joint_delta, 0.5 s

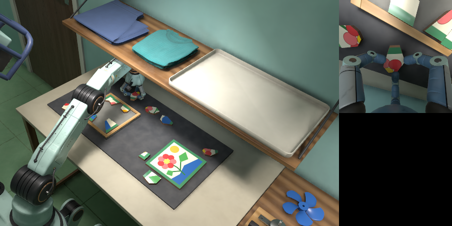R joints -14 43 36 -3 88 -72, 651 150 42, 0 0 -100, 7 100 0, 40, tips 0 -30 133, 23 14 132, -23 13 132. Torso joints 13. Base. Camera -276 -790 1178, 58 44 -69, 66 -75 7

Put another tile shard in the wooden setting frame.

R501495508499497979485t500508496i491492494m510495495 B500500500
